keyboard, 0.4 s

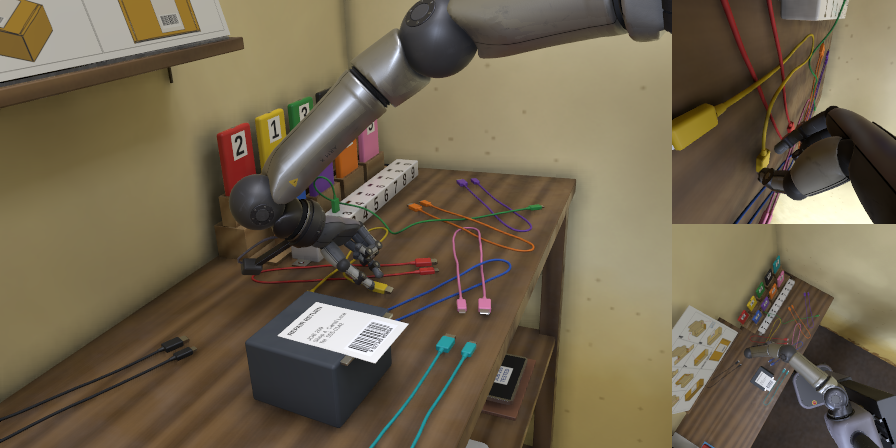R 20 398 772, 62 74 -28, 41 0 91, 11, tips 12 23 104, 13 56 105, 5 37 63, -8 34 56. Base. Camera 419, -3 38 93, 100 8 0

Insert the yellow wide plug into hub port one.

> f8
